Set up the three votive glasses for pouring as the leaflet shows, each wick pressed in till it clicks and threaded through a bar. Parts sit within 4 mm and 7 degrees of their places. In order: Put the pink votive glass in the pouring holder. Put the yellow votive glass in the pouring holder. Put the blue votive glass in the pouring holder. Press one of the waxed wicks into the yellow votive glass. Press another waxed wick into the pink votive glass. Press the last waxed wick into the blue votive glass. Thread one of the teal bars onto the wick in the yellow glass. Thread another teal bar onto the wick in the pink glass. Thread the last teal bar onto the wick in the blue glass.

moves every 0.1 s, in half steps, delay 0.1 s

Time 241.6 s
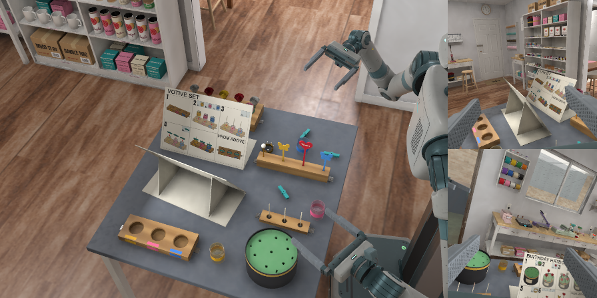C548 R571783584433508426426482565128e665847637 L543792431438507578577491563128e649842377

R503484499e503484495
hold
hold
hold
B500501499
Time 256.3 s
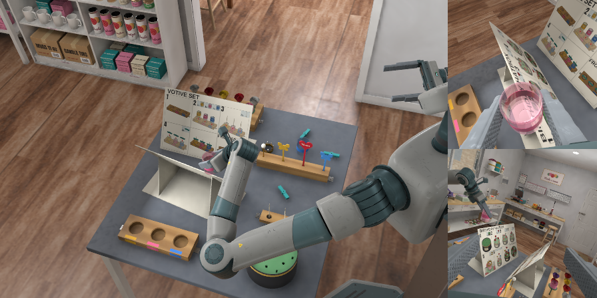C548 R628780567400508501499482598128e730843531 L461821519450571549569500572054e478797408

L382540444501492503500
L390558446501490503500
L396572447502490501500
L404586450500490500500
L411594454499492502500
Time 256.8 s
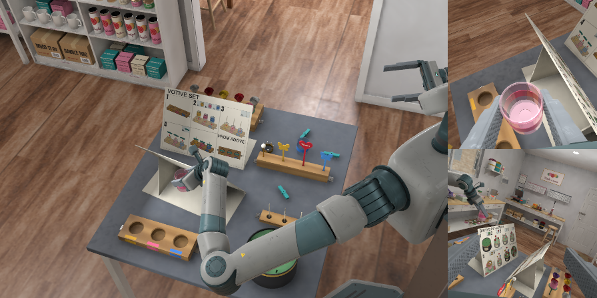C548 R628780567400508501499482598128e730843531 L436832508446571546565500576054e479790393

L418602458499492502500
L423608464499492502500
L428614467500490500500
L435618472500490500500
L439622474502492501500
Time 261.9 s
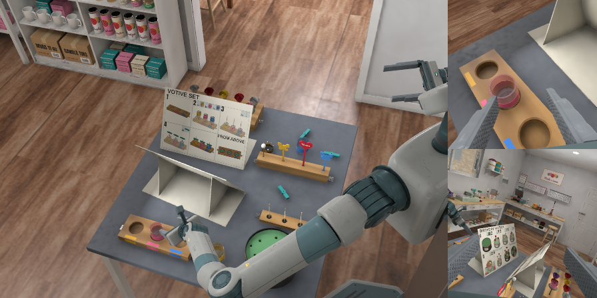C548 R628780567400508501499482598128e730843531 L425879490457568559580499560072e485794382

L594498473505546503500
L594500459505546503500
L594500443504546500500
L594502431504546500505
L597504419504546500500
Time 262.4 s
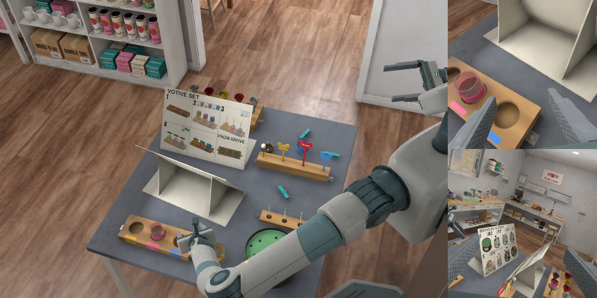C548 R628780567400508501499482598128e730843531 L446879481480566573596499528082e484778374

L600508411503546502500
L595512411503540502500
L587516417503534502500
L566522442504526500500
L545524469503518499500
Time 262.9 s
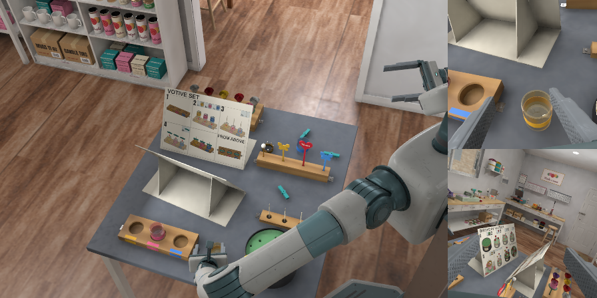C548 R628780567400508501499482598128e730843531 L464882465499564577600500502082e484768371

L525518487
hold
L506502499
hold
hold
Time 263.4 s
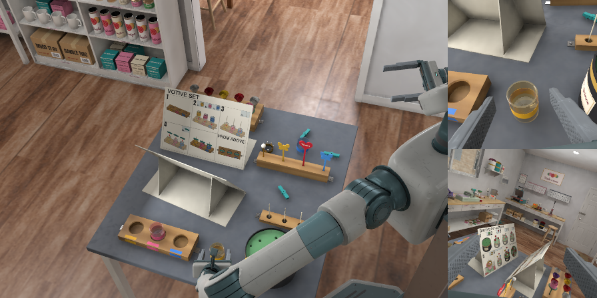C548 R628780567400508501499482598128e730843532 L468885463504563578600500496082e485770371

hold
L502508508
L501520517e503534502
L502534527
L502540534501500503492
L504544535
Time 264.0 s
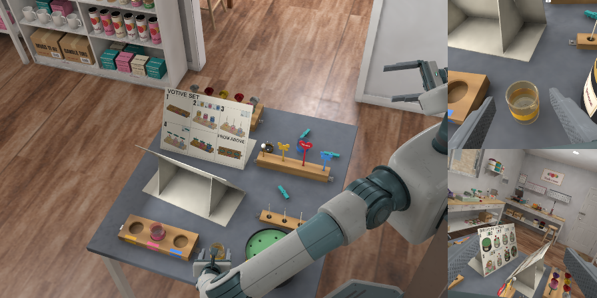C548 R628780567400508501499482598128e730843532 L467888465504563578600499496082e485775371

L502542534
L503536530
L503528525
L502516515
hold
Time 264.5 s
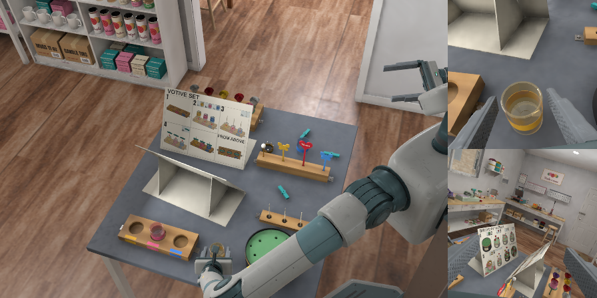C548 R628780567400508501499482598128e730843532 L468897473503563578600500496074e487787373

hold
L503498499500500500473
hold
hold
L503498499
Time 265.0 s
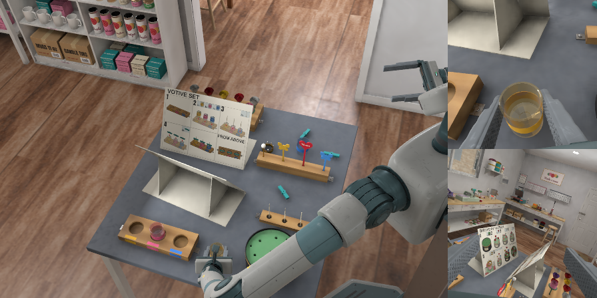C548 R628780567400508501499482598128e730843532 L468898473503563578600500496055e487788374

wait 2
L503480499500498500490
L496460502500496500500
L473438516500486500500
L448424531500476500500
L422422546500466500500
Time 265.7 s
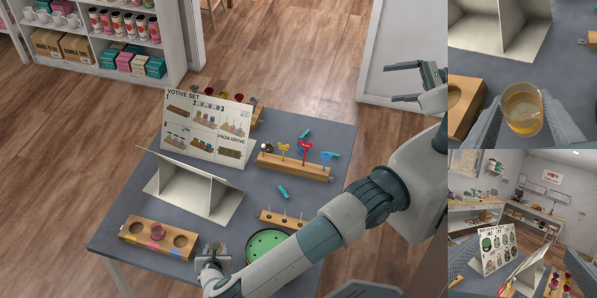C548 R628780567400508501499482598128e730843532 L466893474501563578600500499055e486785373

L406422557500462500500
L396428562502458501500
L387432564502458501500
L386438563502458501500
L381442563502458501500e486528541
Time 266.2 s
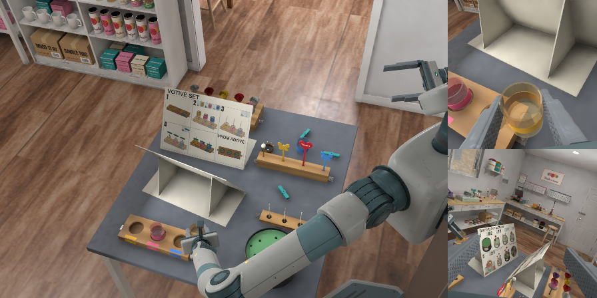C548 R628780567400508501499482598128e730843532 L446878486480563575597500526055e484781375

L379448559500456500500e489544548
L378456556500456500500e491556556
L374462551500456500500
L372470548501456503500
L367484540501456503500
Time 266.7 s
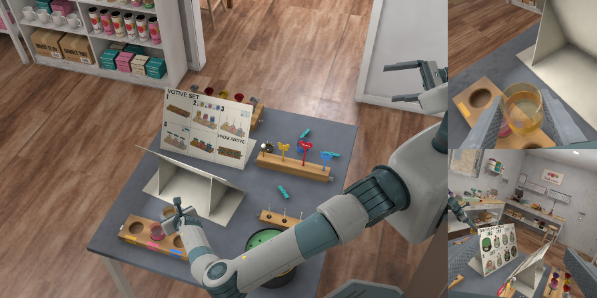C548 R628780567400508501499482598128e730843531 L417868500456563564582500557055e481791389

L365500532499456502500
L368524519500454500500
L377548509499454502500
L402576498501456503500
L428590491501460503500
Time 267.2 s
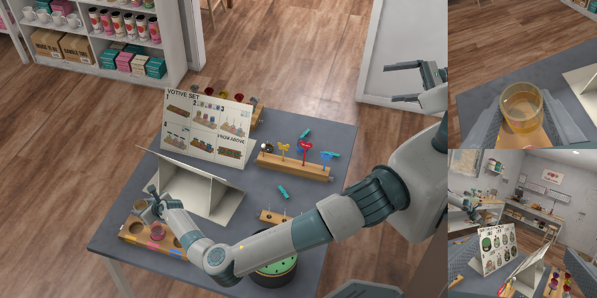C548 R628780567400509501499482598128e730843531 L391870506440563548562499579055e480803407

L460584489499468502500
L483566489499476502500
L496538491
L501518494
hold
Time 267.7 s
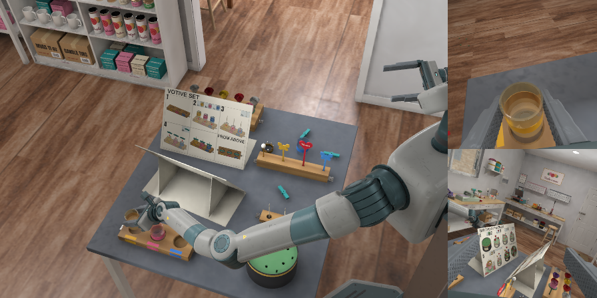C548 R628780567400508501499482598128e730843531 L381886505430563534543500590055e485814425

hold
hold
hold
L503508499500498500500
L503522499
L503532499
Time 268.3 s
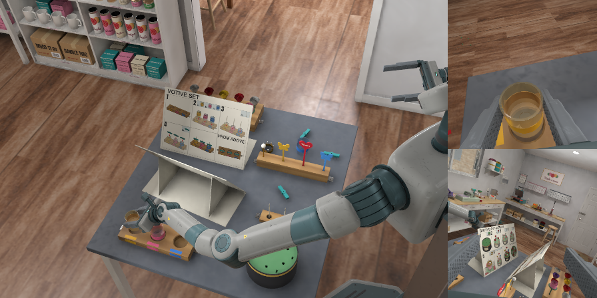C548 R628780567400508501499482598128e730843531 L380887504430563533543500590055e485815426

L503534499
L501532498
L504528498
L504518498
hold
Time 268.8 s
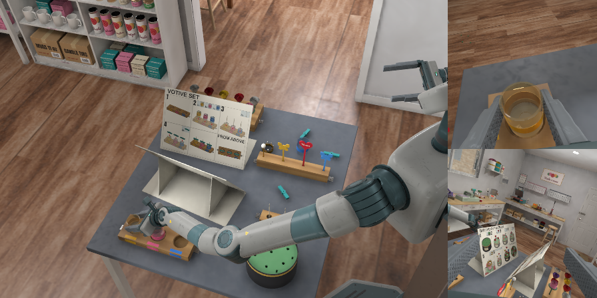C548 R628780567400508501499482598128e730843531 L381895504430563533542500591055e487818431

hold
hold
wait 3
L503500499
hold
hold
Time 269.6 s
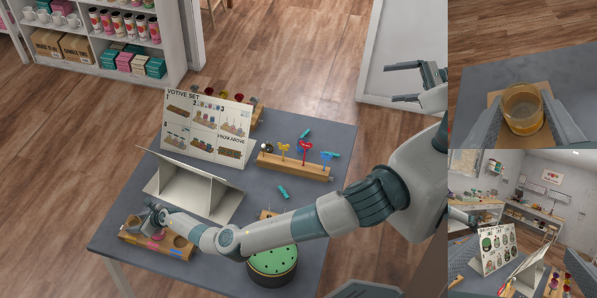C548 R628780567400508501499482598128e730843531 L380896504429563532542500591055e488818432

hold
L504500498500498500517
hold
L503498499
hold
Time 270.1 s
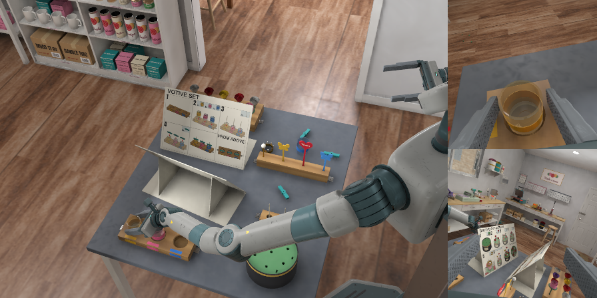C548 R628780567400508501499482598128e730843531 L381897504429563532541501591072e488819433

hold
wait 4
L502496497
L502494497
hold
hold
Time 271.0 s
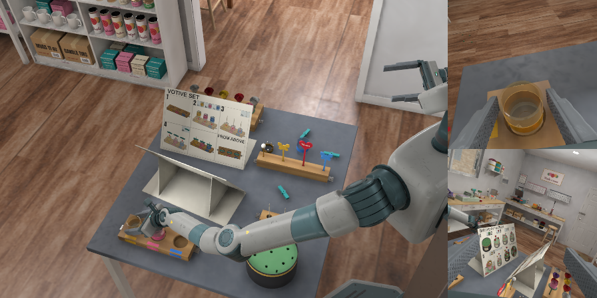C548 R628780567400508501499482598128e730843531 L380896504429563532541500591072e488819432

hold
L513484494
L525468490
L540446480
L552430476500502500500e493484401
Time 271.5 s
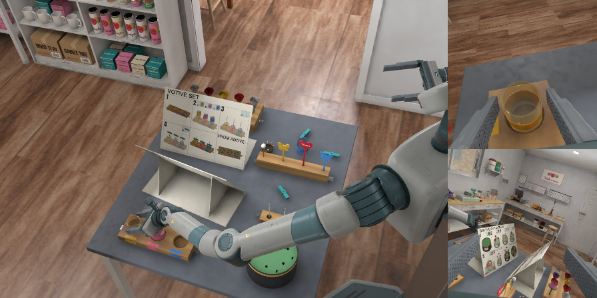C548 R628780567400508501499482598128e730843531 L383893503429563532541501591072e488819428

L558408479
L560392487
L554378503501502498500
L553376521499502497500
L551376536
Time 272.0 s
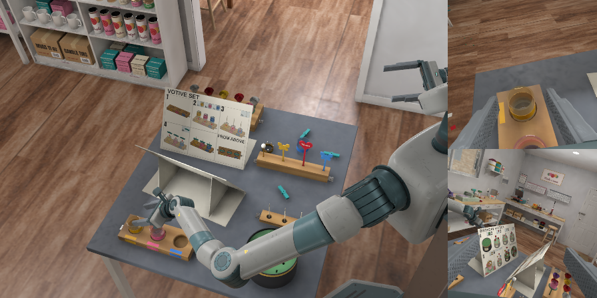C548 R628780567400508501499482598128e730843531 L394873501429563532542500591072e485812408

L554380550499502497500
L558386559499502497500
L562392567
L568400573498504499500
L573410580e494504562
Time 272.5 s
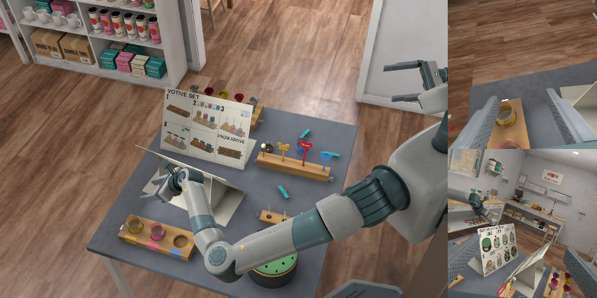C548 R628780567400508501499482598128e730843531 L407846514431564533543500590072e480803410

L579420584
L585428588499502497500
L589436588
L592444590
L595454589498502499500
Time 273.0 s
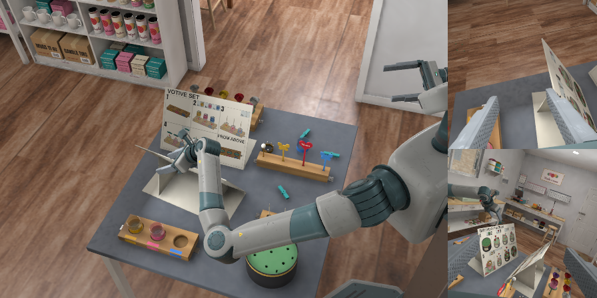C548 R628780567400508501499482598128e730843531 L425832533432565534545501589072e480805427

L600458590
L603466587
L606474587501502498505
L607482585
L608486583499502497500e539518604
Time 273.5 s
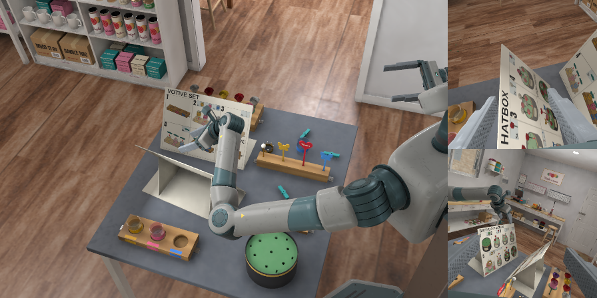C548 R628780567400508501499482598128e730843531 L444825550433566534546501589077e483807444

L611492583
L614496582498502499500
L614504578500502500500
L615508576501504498500
L616514572
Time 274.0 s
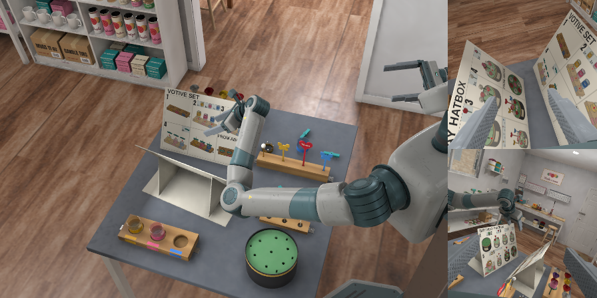C548 R628780567400508501499482598128e730843531 L468825568434567535547501588077e492810466

L617518570499502497500
L619524566498502499500
L620528565
L619532559498502499500e580520573
L620536558
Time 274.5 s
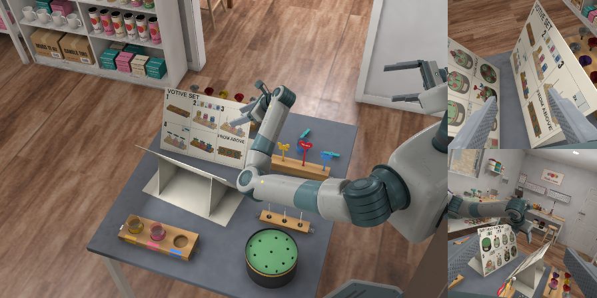C548 R628780567400508501499482598128e730843531 L496830585435568535548501587077e509813487

L619542550499502497500
L619546548501504498505
L619550543501504498500
L618554540
L619558536499502497500
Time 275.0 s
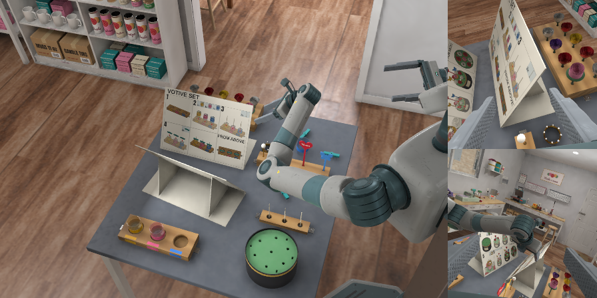C548 R628780567400508501499482598128e730843531 L519840595437568536550501587082e523817497

L618564530
L616570525
L613574518501504498500
L610578512501504498500
L607584505499504497500
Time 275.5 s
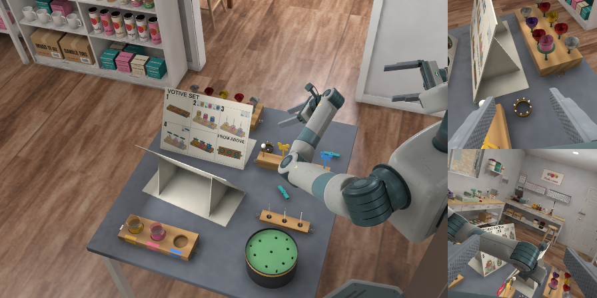C548 R628780567400508501499482598128e730843531 L544855602438569536551501586082e542822505

L602588499
L597594492
L585596484501504498500
L569596479
L542580481
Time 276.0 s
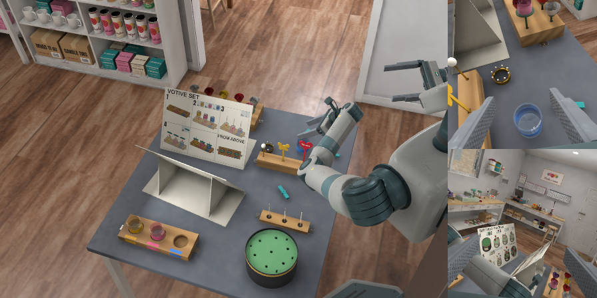C548 R628780567400508501499482598128e730843531 L565875602439570537552501585082e559828505

L520560487499502497500
L504534493
hold
hold
hold
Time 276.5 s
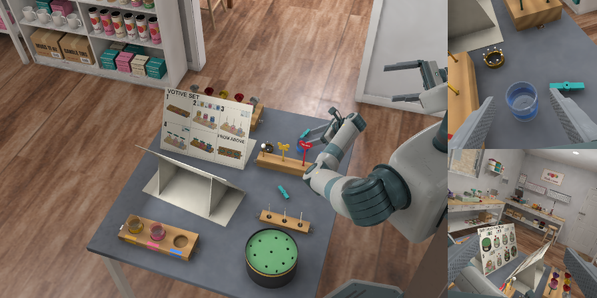C548 R628780567400508501499482598128e730843531 L569885600440571537553500585082e564832502

hold
hold
hold
L496498495
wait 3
L494510499
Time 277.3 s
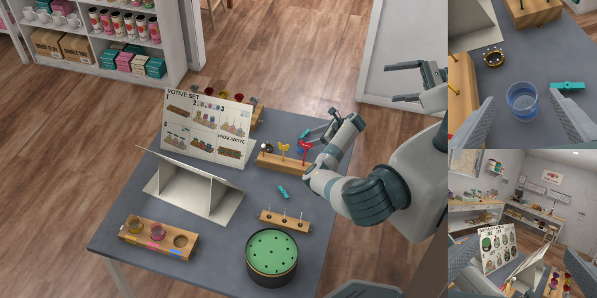C548 R628780567400508501499482598128e730843531 L569885600440571537553500585082e564833502

L487522502
L480536506
L475542510502500501492
L474544512
L475542513
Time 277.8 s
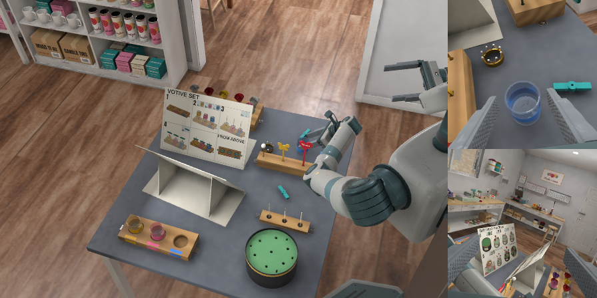C548 R628780567400508501499482598128e730843531 L565892601440570537553501585074e564833502

L479536511
L483528508
L488516504
L493506500
hold
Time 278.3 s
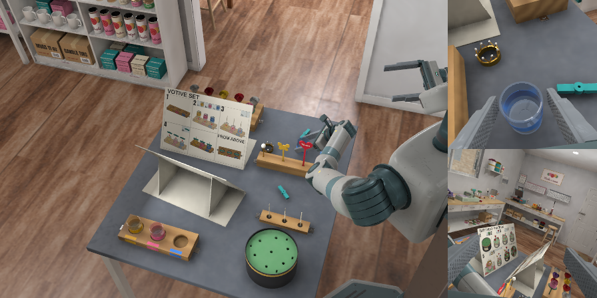C548 R628780567400508501499482598128e730843531 L562899604440570538553500585074e566832503

L498498496501500498473
hold
hold
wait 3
L499480497
L499458497
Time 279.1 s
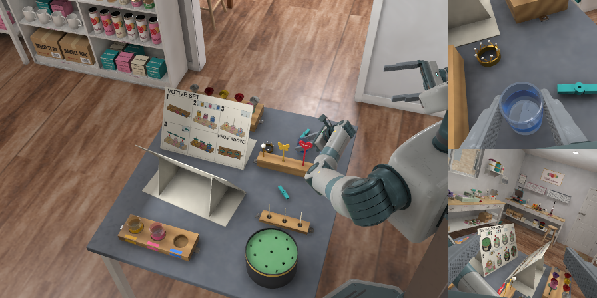C548 R628780567400508501499482598128e730843531 L561899604440571538553500585055e566832503

L493422500
L486394500
L471376501
L458370500
L444372496
